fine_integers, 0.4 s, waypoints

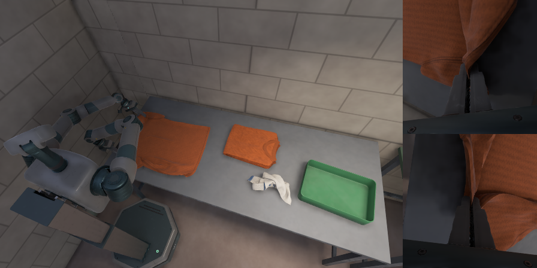R 394 182 39, 15 -30 -94, 8 -94 32, 3. L 766 177 41, 17 -50 -85, -9 85 -52, 3. Base. Camera -102 -780 1342, 51 27 -81, 34 -94 -10
39374,18153,3852,28125,1523,1926,258,76587,17709,4091,-2064,28851,-7962,286,0,0,0

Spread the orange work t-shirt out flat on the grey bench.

39370,18182,2679,28126,1531,1959,0,76619,17748,3027,-2052,28830,-7969,0,-1,2,-3
